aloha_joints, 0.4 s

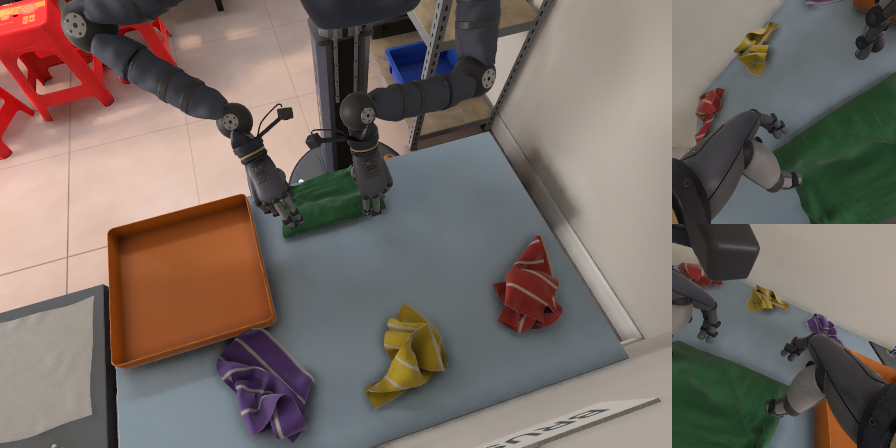R joints -16 72 -32 128 -8 -33 91, 381 -257 83, 18 29 -94, 98 -2 18, 72, tips 15 3 125, 23 91 125, 6 91 125, -10 40 66, -22 39 59. L joints 31 1 -73 97 3 -101 74, 382 -90 52, -18 3 -98, -98 -5 18, 65, tips 15 -7 125, 24 -87 126, 6 -87 126, -10 -40 66, -22 -39 59. Torso joints 765. Base. Camera 829 -262 847, -44 10 -89, 28 96 -3
[0.533, 0.015, -1.272, 1.698, 0.057, -1.755, 1.299, 0.68, 0.015, -0.007, 0.125, 0.024, -0.087, 0.126, 0.006, -0.087, 0.126, -0.010, -0.040, 0.066, -0.022, -0.039, 0.059, -0.285, 1.258, -0.553, 2.240, -0.142, -0.584, 1.596, 0.76, 0.015, 0.003, 0.125, 0.023, 0.091, 0.125, 0.006, 0.091, 0.125, -0.010, 0.040, 0.066, -0.022, 0.039, 0.059, 0.765, 0.000, 0.000, 0.000]

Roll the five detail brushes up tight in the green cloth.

[0.519, 0.063, -1.278, 1.786, 0.022, -1.751, 1.318, 0.75, 0.015, -0.003, 0.124, 0.024, -0.090, 0.126, 0.006, -0.090, 0.125, -0.010, -0.040, 0.066, -0.021, -0.039, 0.060, -0.196, 1.277, -0.615, 2.249, -0.015, -0.661, 1.488, 0.75, 0.015, 0.003, 0.125, 0.023, 0.091, 0.125, 0.006, 0.090, 0.125, -0.010, 0.040, 0.066, -0.021, 0.040, 0.058, 0.765, 0.000, 0.000, 0.000]
